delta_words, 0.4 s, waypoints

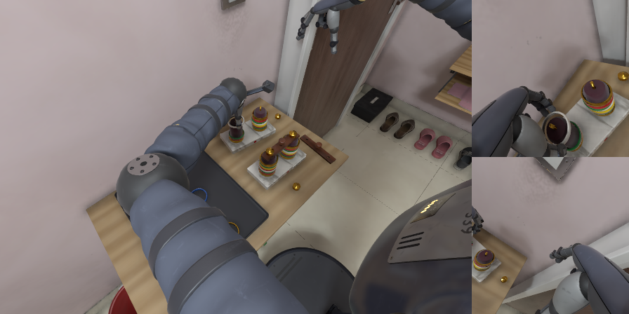R 226 322 630, 0 100 0, -65 0 76, 96, tips 15 -12 123, 24 105 124, 6 106 125, -10 40 66, -22 39 60. L -17 526 531, 9 100 2, 27 0 -96, 53, tips 15 -11 125, 24 -78 126, 6 -79 125, -10 -41 59, -22 -40 54. Base. Camera 645, -3 82 57, 100 3 0

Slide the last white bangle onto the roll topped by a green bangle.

R right 0 tipaway 0t500500500i500500500m499500500r500500500l501500500 L left 1 down 49 tipaway 0 close 15t501495500i500503500m500503499r500500500l501500501 B500500500
